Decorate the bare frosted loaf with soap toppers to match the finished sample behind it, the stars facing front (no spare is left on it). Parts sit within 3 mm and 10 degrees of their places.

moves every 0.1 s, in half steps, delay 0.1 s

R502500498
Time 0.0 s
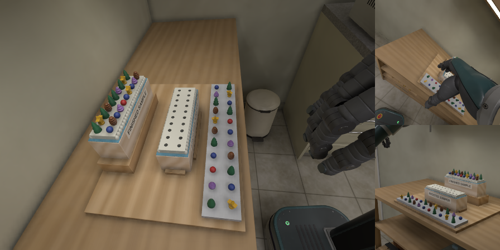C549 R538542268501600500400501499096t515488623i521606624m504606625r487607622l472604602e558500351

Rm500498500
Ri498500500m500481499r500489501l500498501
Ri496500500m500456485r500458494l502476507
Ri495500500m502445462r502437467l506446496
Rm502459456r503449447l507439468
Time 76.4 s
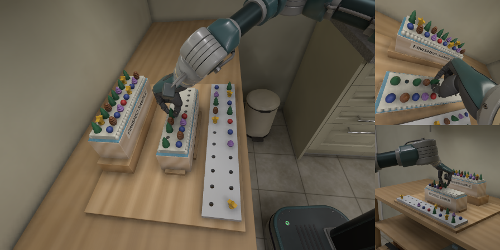C549 R475599345500600501415500553005t515533624i516560625m506545562r490543556l478542551e560540385

hold
hold
Rt501508498i501493498
R505500497t500503499i500497499
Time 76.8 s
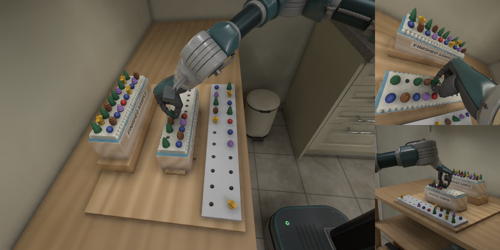C549 R475600345500600500415500553005t515533624i516560625m506545562r490543556l478542551e560540385

Rt500499500i500501500
R504498499t500498500i500501500
R502492498t500498500i500501500
R502482498t500497500i500502500
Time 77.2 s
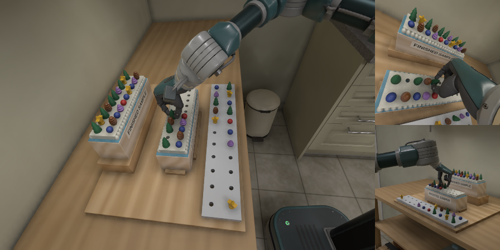C549 R475600344500600500415500553008t515531624i516562625m506545562r490543556l478542551e560540386

R505464497t501496500i500504500
R514450498500498500500t500497500m500499504r500498504l501498502
R543448496500496500500l500499503
R572458494i500501500m500500506r500498507l501498506
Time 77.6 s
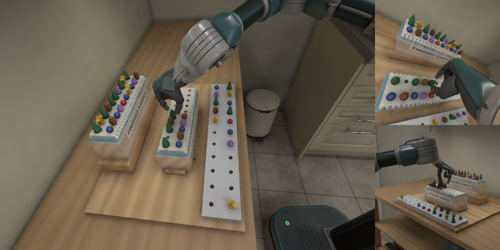C549 R477592344500600500414500552013t515527624i516566625m506544564r490542558l478541552e563537388

R590490492500498500500t500499500m500500503r500500504l500499504
R594522493500496500500m500498505r500500504e549512539
R592544493m500498504l500500502e546516535
R590554492500496498500m500499504r500500502
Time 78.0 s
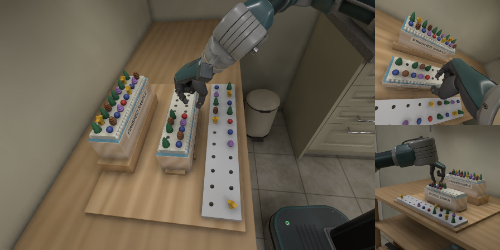C549 R495592343499600500413499550013t515526624i516567625m507543570r490541563l478540557e573539395

R586560492l500500502
R580562493500498500500m500501502r500499501
R567558495500498500500r500499501
R553550495
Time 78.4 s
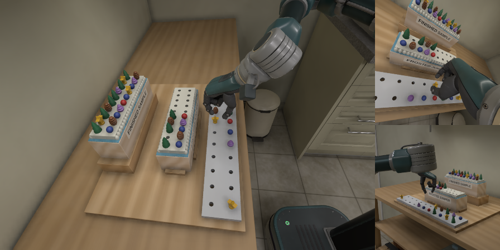C549 R513605342499600500412499548014t515526624i516567625m507543573r490541565l478540559e580545400

R535538495500498498500
R519526497l501499501
R508512497500498500500
hold
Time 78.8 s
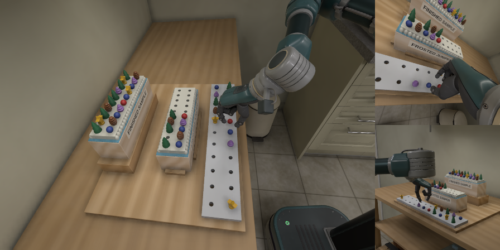C549 R519612342500600500412500547014t515526624i516567625m507543574r490540566l479539560e581547401

hold
hold
R500514498
R500530498
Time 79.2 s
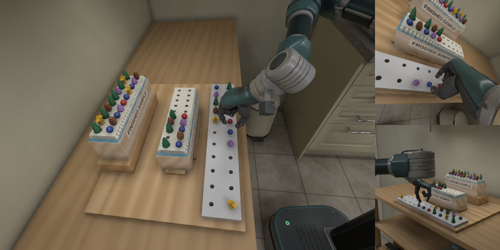C549 R519613342500600500412500547014t515526624i516567625m507543574r490540566l479539560e581548401

R502536498
R502532498
R502522498
R502512498t500502500i500498500
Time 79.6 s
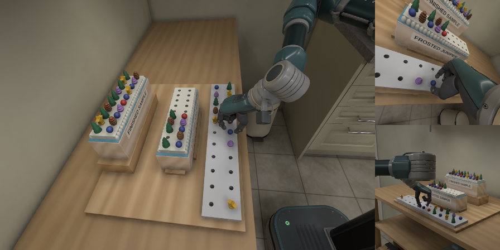C549 R519620342500600500412500547014t515526624i516567625m507543574r490540566l479539560e580550401

Rt500504500i500495500
R502502498
Rt500504500i500495500
Rt500503500i500495500
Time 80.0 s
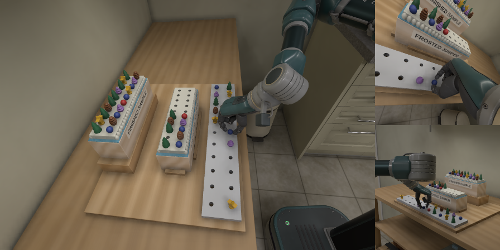C549 R519621342500600500412500547007t515530624i516562626m507543574r490540566l479539560e580550401

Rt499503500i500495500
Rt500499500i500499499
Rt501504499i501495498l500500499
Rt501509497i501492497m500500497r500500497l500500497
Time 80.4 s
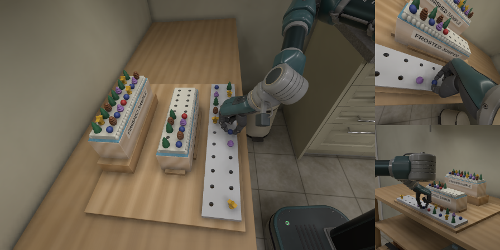C549 R519621342500600500412500547006t515530624i516559625m507543574r490540566l479539560e580550401

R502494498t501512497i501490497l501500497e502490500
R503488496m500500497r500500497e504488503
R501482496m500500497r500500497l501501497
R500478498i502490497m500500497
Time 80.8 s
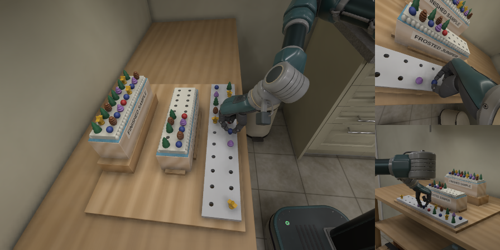C549 R519619342500600500412500547003t515533624i516558625m507544570r491540562l480539556e580549401

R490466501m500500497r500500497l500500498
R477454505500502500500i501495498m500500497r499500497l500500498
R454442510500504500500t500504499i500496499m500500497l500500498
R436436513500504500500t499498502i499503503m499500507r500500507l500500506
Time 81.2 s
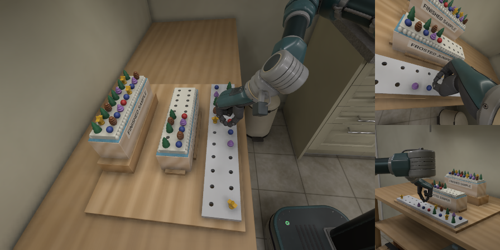C549 R514610343500600500412500548000t516539622i517551623m507544566r490540559l479540553e580546401

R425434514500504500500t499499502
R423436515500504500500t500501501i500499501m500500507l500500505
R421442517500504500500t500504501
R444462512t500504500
